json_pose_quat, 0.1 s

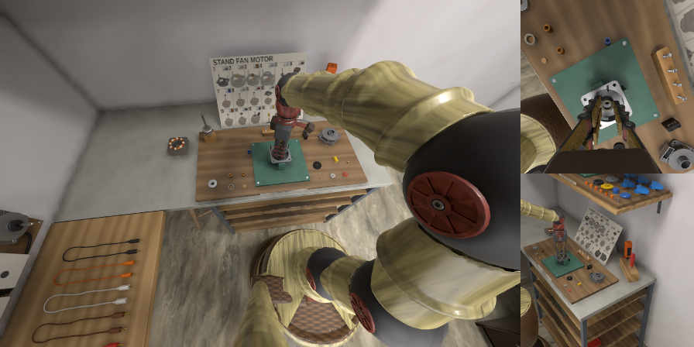R 456 127 100, 1 0 -100, 96 -26 0, 23. Camera 40 195 677, 47 2 -88, 3 -100 0
{"arm": {"position": [0.456, 0.127, 0.100], "rotation": [0.000, 0.795, 0.607, 0.004], "gripper": 0.023}}

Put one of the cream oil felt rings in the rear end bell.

{"arm": {"position": [0.456, 0.127, 0.096], "rotation": [0.001, 0.815, 0.580, 0.005], "gripper": 0.015}}
